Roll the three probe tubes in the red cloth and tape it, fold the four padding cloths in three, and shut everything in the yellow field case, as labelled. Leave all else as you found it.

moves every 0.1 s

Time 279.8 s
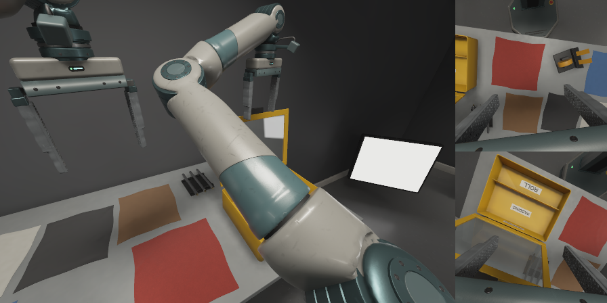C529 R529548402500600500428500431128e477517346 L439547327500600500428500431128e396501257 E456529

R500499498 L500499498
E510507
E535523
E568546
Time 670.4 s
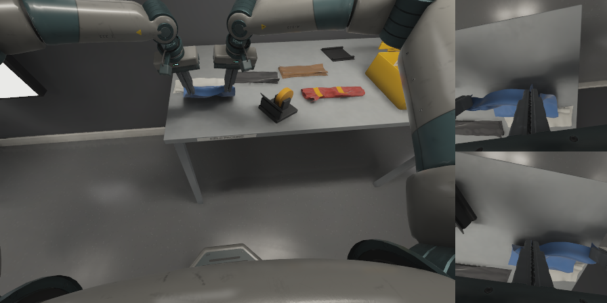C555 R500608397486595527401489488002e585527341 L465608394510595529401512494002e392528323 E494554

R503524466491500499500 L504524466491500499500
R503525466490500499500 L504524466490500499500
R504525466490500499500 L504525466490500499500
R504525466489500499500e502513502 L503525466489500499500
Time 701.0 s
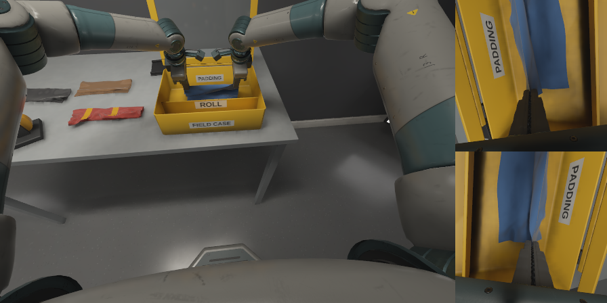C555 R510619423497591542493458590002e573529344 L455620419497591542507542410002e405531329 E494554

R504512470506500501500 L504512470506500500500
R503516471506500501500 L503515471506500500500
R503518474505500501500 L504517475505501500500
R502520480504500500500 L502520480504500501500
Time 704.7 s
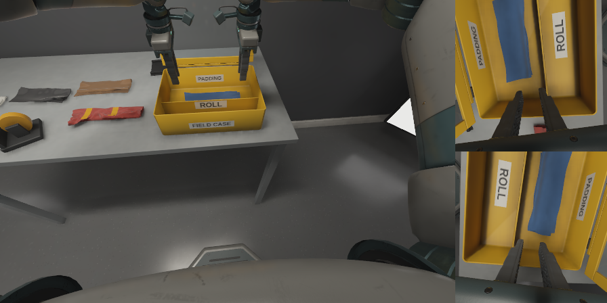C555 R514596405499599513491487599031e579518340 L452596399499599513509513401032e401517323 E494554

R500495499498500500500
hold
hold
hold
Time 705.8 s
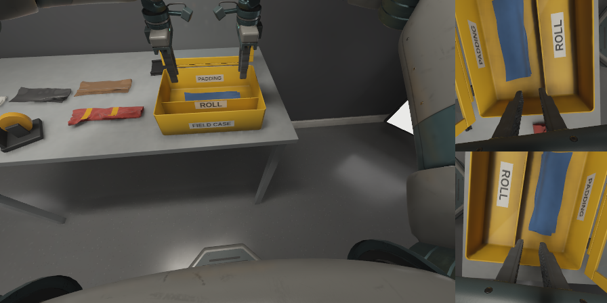C555 R514595405499599510491490599031e578518340 L452595399499599511509511401032e401517324 E494554

hold
hold
B500502500
B500508500
B500517500
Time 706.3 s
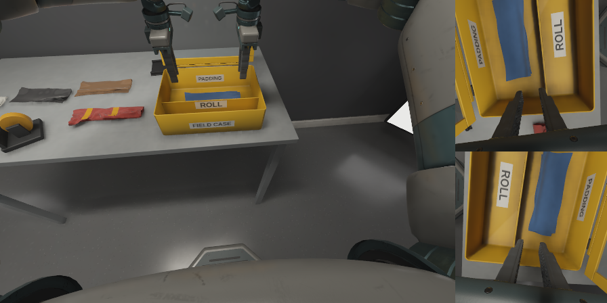C555 R514595405498599510491490599031e577518340 L451595399499599511509511401032e400517324 E494554

B500528500
B500537500
B500545500
B500552500
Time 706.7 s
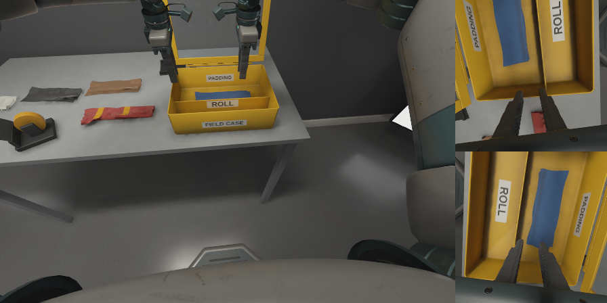C555 R513595405498599510491490599031e577518340 L451595399499599511509511401032e401517324 E494554

B501559500
B501564500
B500568500
B500571500
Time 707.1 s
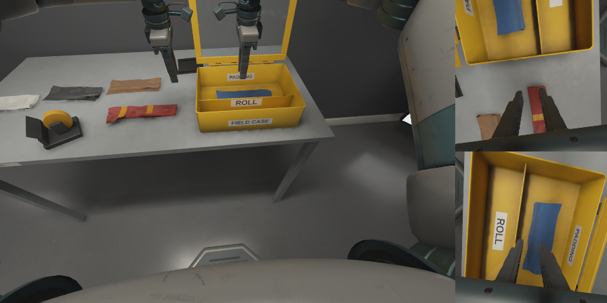C555 R514595405498599510491490599031e577518340 L451595399499599511509511401032e401517323 E494554

B500573500
B500574501
R500499499 B500573501
B501571500
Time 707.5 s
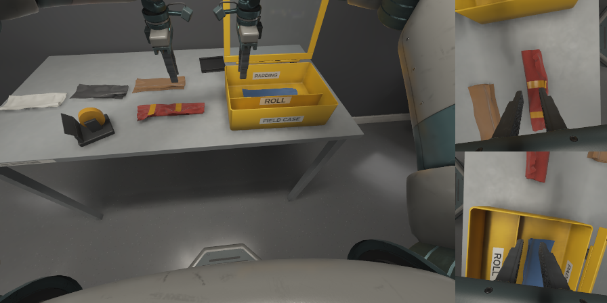C555 R514595405499599510491490599031e578518341 L452595399499599511509511401032e401517324 E494554

B501567500
B500562500
B500556500
B500550500
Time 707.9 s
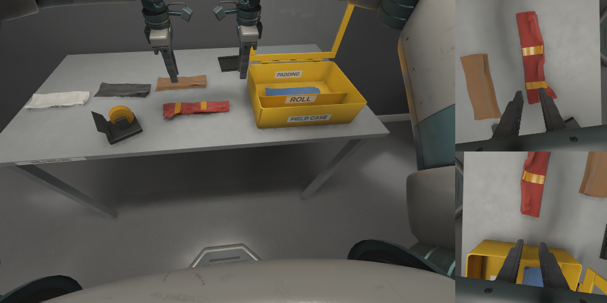C555 R514595405499599510491490599031e576518340 L452595399499599511509511401032e399517323 E494554

B500542500
B500533500
B500524500
B500514500
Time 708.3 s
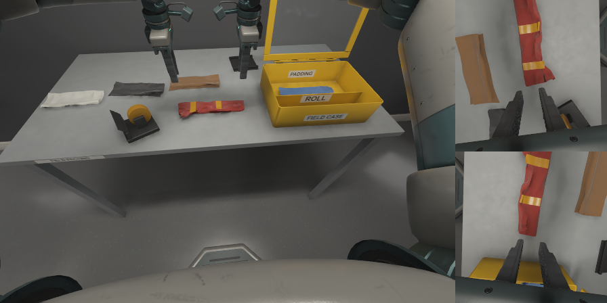C555 R514595405499599510491490599031e579518340 L452595399499599511509511401032e402517324 E494554

hold
hold
hold
hold
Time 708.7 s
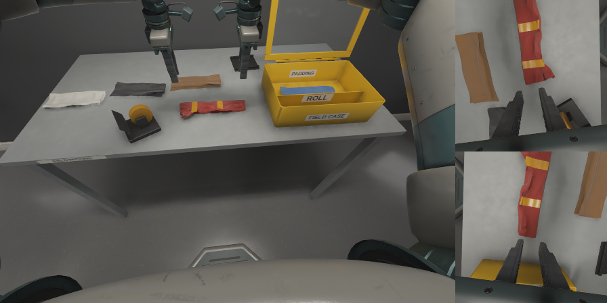C555 R514595405499599510491490599031e577518340 L452595399499599511509511401032e401517324 E494554

hold
hold
hold
hold
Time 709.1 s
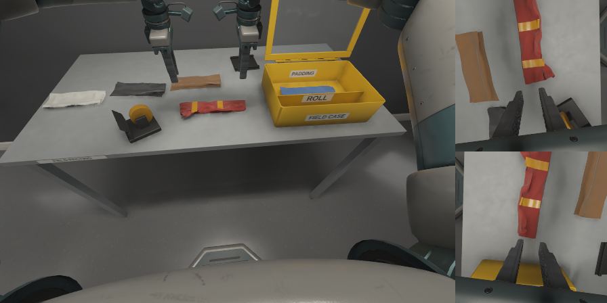C555 R514595405499599510491490599031e578518340 L452595399499599511509511401032e401517324 E494554

R502504499499500500500 L500504499499500500500
R502511499498500500503 L500511500498500500500
R504524500497500500500 L499524501496500500500
R505536501495500499500 L499536502495500500503
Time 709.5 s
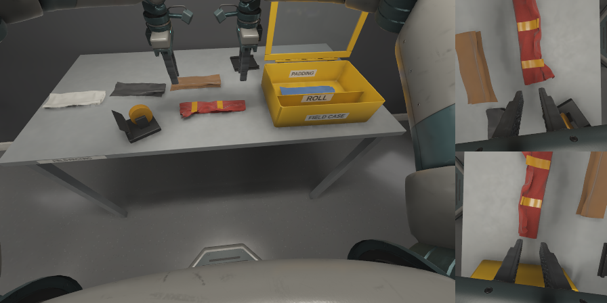C555 R514598405499600509491491599034e577520341 L452597400499600509509509401032e402519325 E494554

R506547501493500499500 L499547502493500499500
R505554500492500499500 L499554502492500499500
R503558499 L499558500
R502558499 L499559499
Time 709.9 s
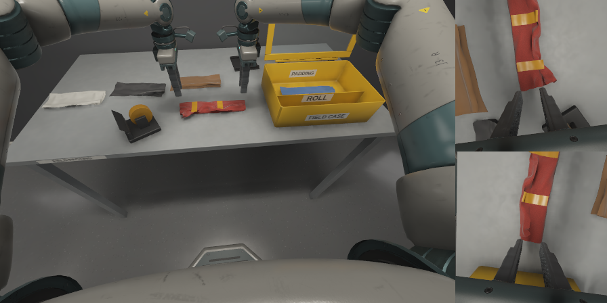C555 R516611405499600502491498600034e575530344 L451611400500600502509502400035e405530329 E494554

R501556499 L499556498
R500551498 L500551498
R500541498 L500541498
R500529499500500500495e491518503 L501530499500500500495e508519504
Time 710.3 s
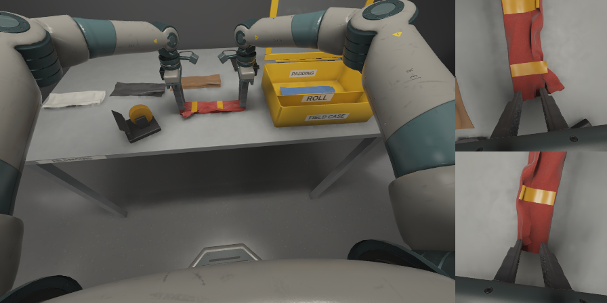C555 R516630405500600500491500600034e574540346 L451630400500600500509500400035e406540330 E494554

R500517499 L501517499
R500508499 L501508499500500500497
L499503499500500500490
hold
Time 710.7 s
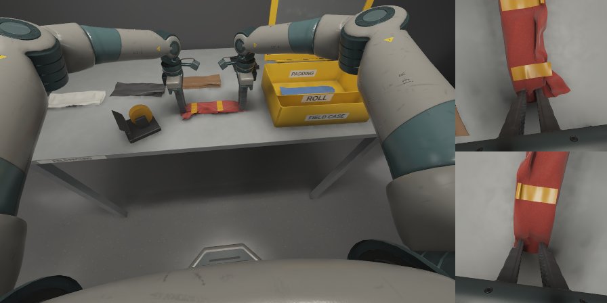C555 R516634406500600500491500600029e573542346 L451634401500600500510500400020e407542331 E494554

L499502499500500500509
R500502499500500500495 L500502499500500500505
hold
hold
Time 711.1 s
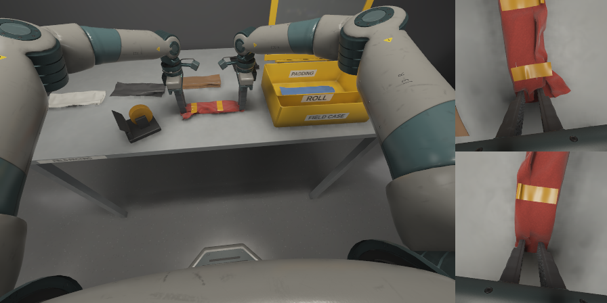C555 R516634406500600500491500600024e572542346 L451634401500600500510500400025e407542331 E494554

L499502498500500501497
hold
hold
hold
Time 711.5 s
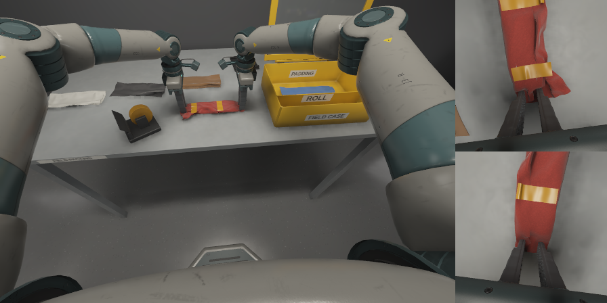C555 R516634406500600500491500600024e572542346 L451634401500600501510501400022e407542331 E494554

L499501499499500500500
R501502499501500500495 L500501499499500500497
hold
R501502499 L500502498
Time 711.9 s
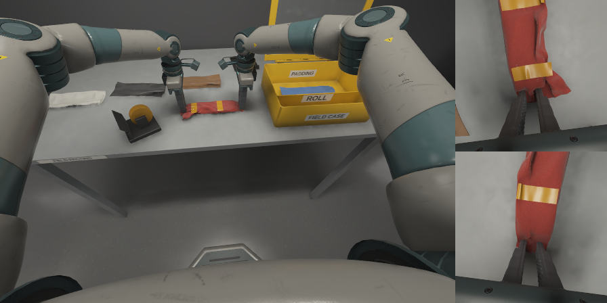C555 R516634406499600500490500600019e573542346 L451634401500600500510500400019e407542332 E494554

hold
hold
R501502499500500499494 L499502498500500500494
hold
hold
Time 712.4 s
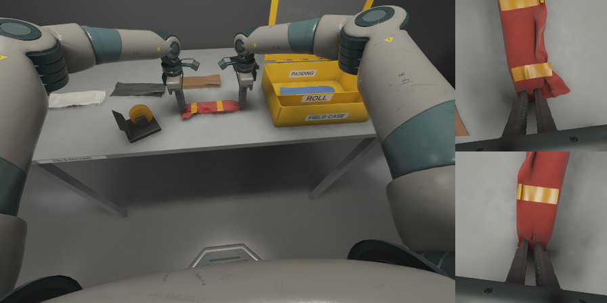C555 R516634406500600500490500600013e572542346 L451634401500600500510500400014e407542332 E494554

hold
R501502499500500500496 L500502498499500500496
hold
R501502499500500500497 L500502499499500500495
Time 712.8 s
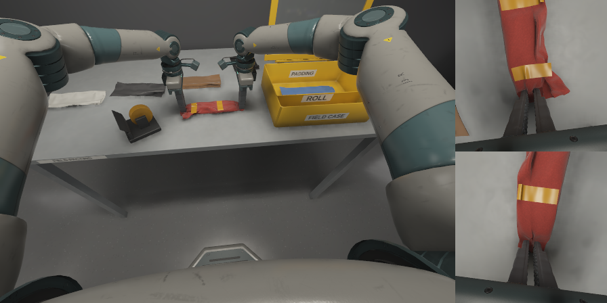C555 R516634406500600500490500600009e572542347 L451634401500600500510500400012e407542332 E494554

hold
R501502499500500500503
R501502499500500500495
hold
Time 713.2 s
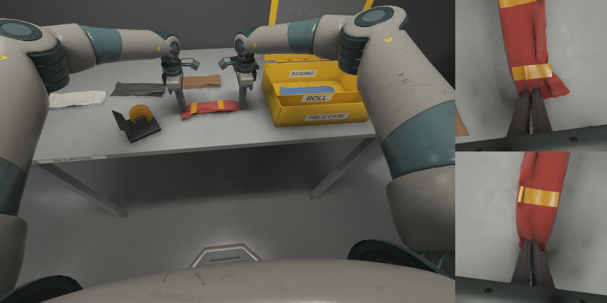C555 R516634406500600500490500600002e572542346 L451634401500600500510500400006e407542332 E494554

hold
hold
hold
hold
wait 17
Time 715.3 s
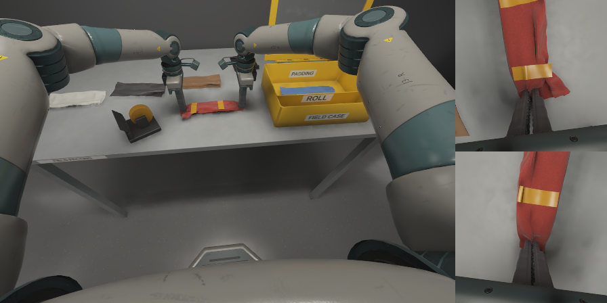C555 R516634406500600500490500600002e572542346 L451634401500600500510500400006e407542332 E494554

hold
hold
hold
hold
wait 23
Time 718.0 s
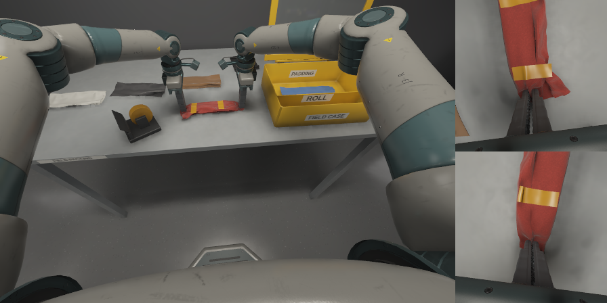C555 R516634406500600500490500600002e572542346 L451634401500600500510500400006e407542332 E494554

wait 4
R501500499 L500500498
R501497499 L500497498
R501491499 L499491498
R500485499 L500485498
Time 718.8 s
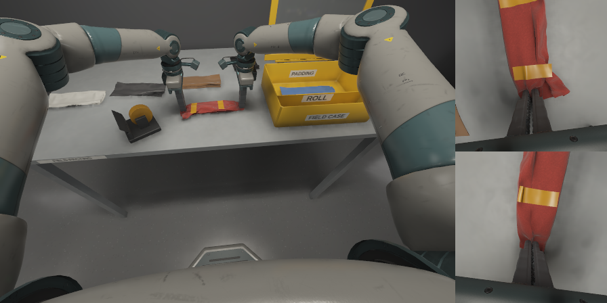C555 R516634406500600500490500600002e573542346 L451633401500600500510500400005e407541331 E494554

R500479498 L500479498
R500476497 L500476497
R501476497 L500476497500500500495
R501477497 L500477497
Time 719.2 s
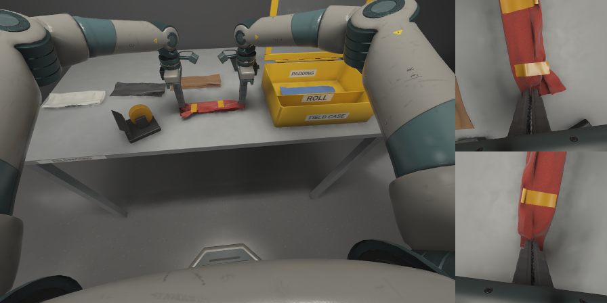C555 R516627405500600500490500600002e574538345 L451627400500600500510500400002e406538330 E494554

R501481497 L500481497
R500486497 L500486497
L500491497
R500495498
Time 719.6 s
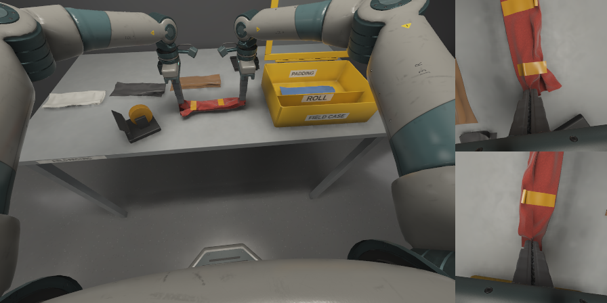C555 R516622405500600500490500600002e574535345 L451622400500600500510500400002e406535330 E494554

hold
L500498499
hold
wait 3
R500496498 L500496497
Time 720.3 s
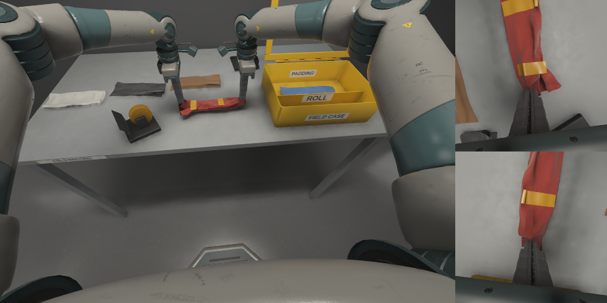C555 R516622405500600500490500600002e574535345 L451622400500600499510499400002e406535330 E494554

R501492496 L500493496
R501486493 L500486493
R501479490 L501479490
R501473487 L501473487
